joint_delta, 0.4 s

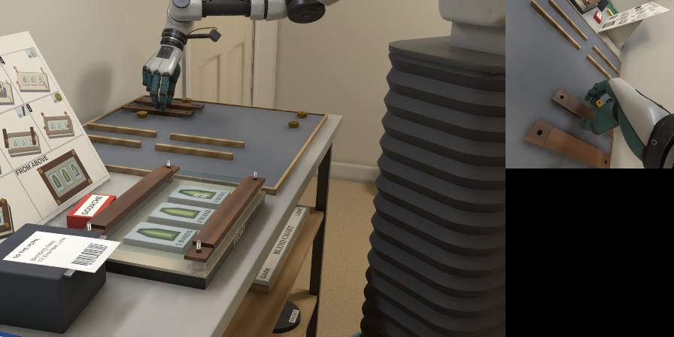R joints 18 57 58 87 -70 -74, 416 -601 41, 6 -6 -100, 78 63 1, 38, tips 15 20 125, 24 73 125, 7 73 125, -10 40 66, -22 39 60. Torso joints 389. Base. Camera 1093 753 434, -54 -77 -35, -82 57 3

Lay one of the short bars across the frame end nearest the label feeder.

R519479464482501472501t500500500i500501500m500500500r500500500l500500500 B500500500
